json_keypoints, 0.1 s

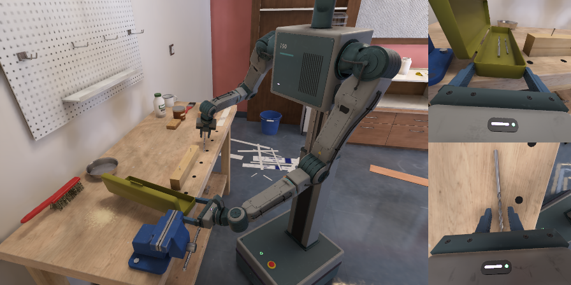R 308 -474 47, -6 -34 -94, -86 50 -12, 32. L 635 -25 16, 53 -84 -16, -85 -53 0, 99. Camera 909 652 737, -44 -75 -50, -85 52 -3
{"right": {"points": [315.5, -433.1, 160.2, 330.3, -486.6, 50.6, 285.4, -460.4, 44.3]}, "left": {"points": [571.4, 75.0, 35.4, 584.0, -57.0, 16.2, 685.1, 6.7, 16.2]}}

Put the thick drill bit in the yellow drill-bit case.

{"right": {"points": [316.0, -436.1, 150.7, 328.8, -489.0, 40.9, 286.7, -463.7, 35.0]}, "left": {"points": [571.5, 75.1, 35.2, 587.9, -54.4, 16.0, 680.8, 3.7, 16.0]}}
